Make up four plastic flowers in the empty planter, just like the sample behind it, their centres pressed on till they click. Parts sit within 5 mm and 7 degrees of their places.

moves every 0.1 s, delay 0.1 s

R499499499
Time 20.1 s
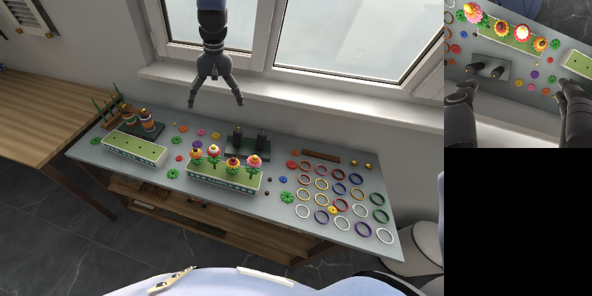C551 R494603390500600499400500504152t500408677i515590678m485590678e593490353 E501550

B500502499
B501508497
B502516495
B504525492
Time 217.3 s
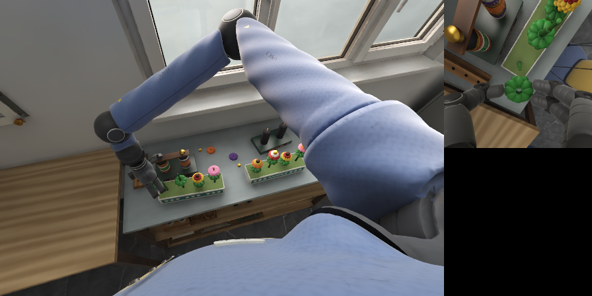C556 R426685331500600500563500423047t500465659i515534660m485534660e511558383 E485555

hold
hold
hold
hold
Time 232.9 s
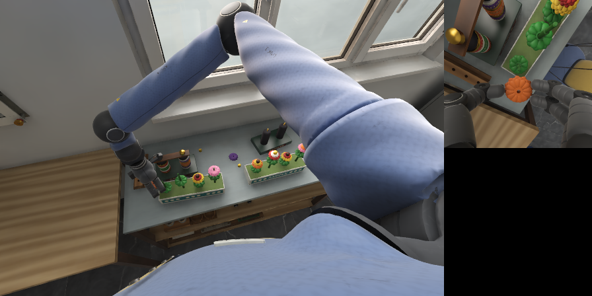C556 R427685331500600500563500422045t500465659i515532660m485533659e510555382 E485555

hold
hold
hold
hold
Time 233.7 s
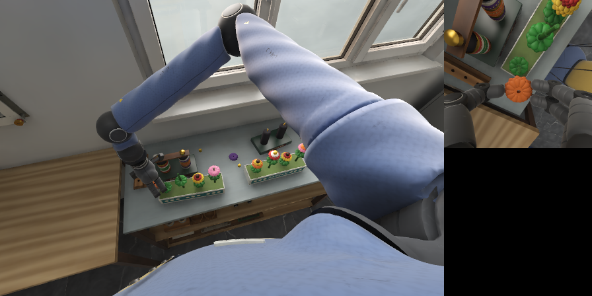C556 R429686333500600500563500423045t500465659i515532660m485533659e513556384 E485555

R514504511e517500505
R507503506e510500503
R502502502e504502501
R499502499e500501500
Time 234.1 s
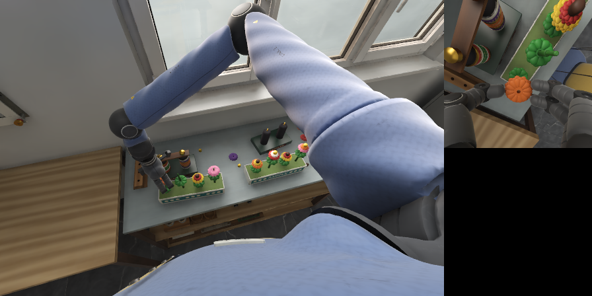C556 R433688336500600500563500423045t500465659i515532660m485533659e517556384 E485555

R499503498e500502500
R500503498
R500502499t500502499i500498499m500500501
hold
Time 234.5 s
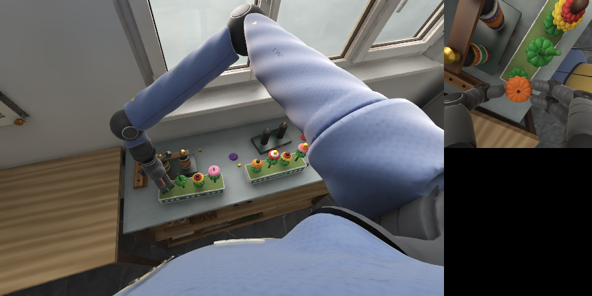C556 R433689336500600500563500423045t500465659i515532660m485533660e517556385 E485555

R499500499
hold
hold
hold
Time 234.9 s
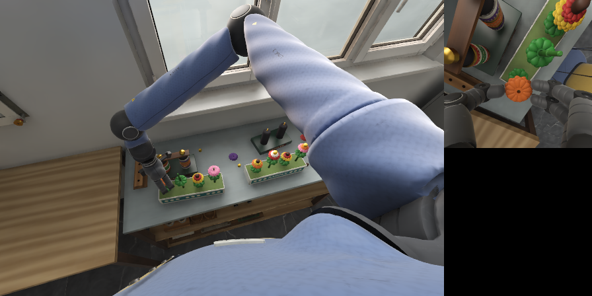C556 R433689336500600500563500423045t500465659i515532660m485534660e517557384 E485555

R499505499
R499510499
R500512499
R499510499
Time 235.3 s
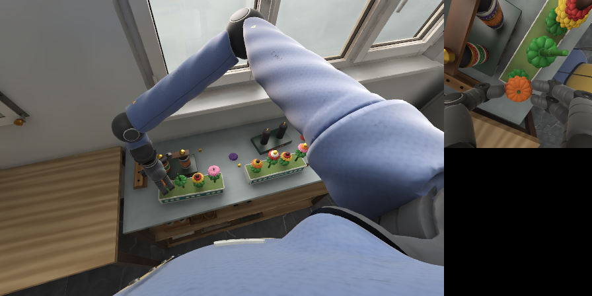C556 R433693336500600500563500423045t500465659i515532660m485534660e517559384 E485555

R500506499
hold
hold
hold
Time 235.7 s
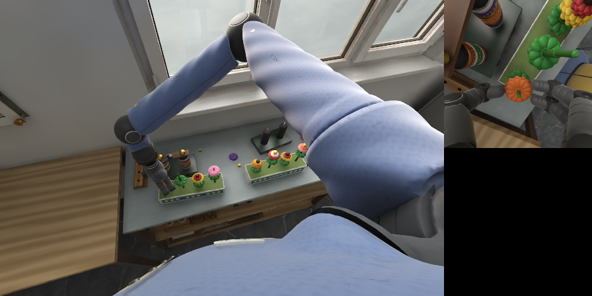C556 R433695336500600500563500423045t500465659i515532660m485534661e517560384 E485555

Rt500501500i500499500
R499499499t500499500i500499500
Rt500498503i500502500m500502503
Rt500499502
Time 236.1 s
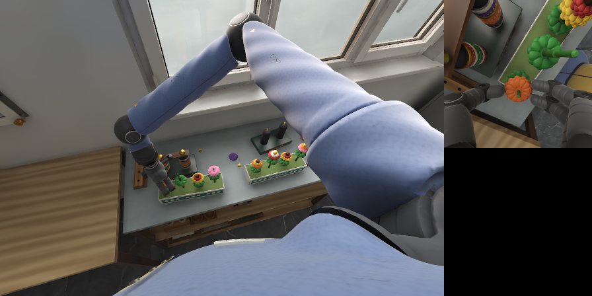C556 R433695336500600500563500423047t500464659i515532660m485534661e517560384 E485555

Rm500501502
Ri500503502m500500499
Rt500499500m500500499
R499495499i500502502
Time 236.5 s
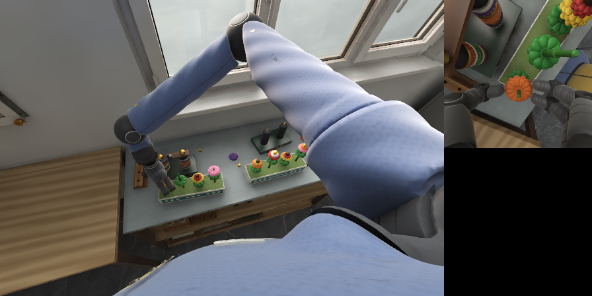C556 R433695336500600500563500423049t500464661i515535661m485535662e517560384 E485555

R499487499
R500476498
R500466498
R501461499
